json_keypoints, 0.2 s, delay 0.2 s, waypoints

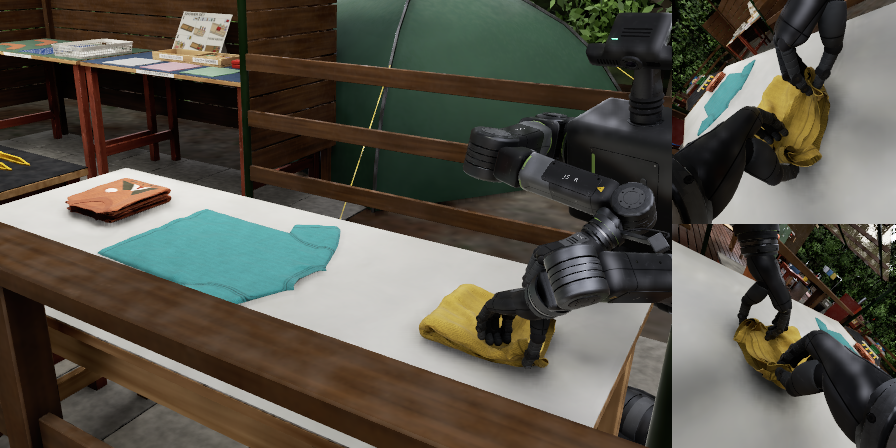R 529 125 52, 25 -10 -96, 89 -36 27, 0, tips 19 47 121, 21 61 126, 4 59 126, -13 51 122, -28 53 109. L 640 156 28, -3 -10 -99, 26 96 -10, 47, tips 15 -16 125, 21 -77 126, 4 -78 125, -12 -78 122, -28 -80 109. Base. Camera 1430 729 600, -56 -74 -36, -80 60 1
{"right": {"points": [498.2, 136.7, 167.4, 519.7, 128.2, 49.2, 537.5, 120.9, 54.7], "thumb": [18.9, 46.6, 120.7], "index": [20.5, 60.6, 126.5], "middle": [3.7, 58.5, 125.7], "ring": [-12.6, 51.4, 121.7], "little": [-27.8, 53.3, 109.5]}, "left": {"points": [643.9, 167.4, 147.4, 649.0, 187.8, 24.7, 631.9, 123.9, 31.3], "thumb": [14.8, -16.1, 124.6], "index": [20.9, -77.5, 125.5], "middle": [3.9, -77.7, 125.4], "ring": [-12.3, -78.1, 121.6], "little": [-28.0, -80.0, 109.4]}, "base": [0.0, 0.0, 0.000]}

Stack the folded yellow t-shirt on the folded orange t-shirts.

{"right": {"points": [498.9, 136.5, 168.0, 519.4, 128.4, 49.6, 537.2, 121.1, 54.9], "thumb": [19.7, 72.0, 106.2], "index": [19.6, 35.5, 115.7], "middle": [4.7, 47.7, 120.4], "ring": [-12.6, 51.2, 121.6], "little": [-27.7, 54.2, 109.5]}, "left": {"points": [644.2, 168.7, 143.8, 649.4, 187.6, 20.8, 632.2, 123.9, 28.3], "thumb": [14.9, -15.9, 124.7], "index": [20.9, -77.6, 125.5], "middle": [3.9, -77.6, 125.3], "ring": [-12.2, -78.2, 121.6], "little": [-27.9, -80.2, 109.4]}, "base": [-0.1, 0.1, 0.000]}
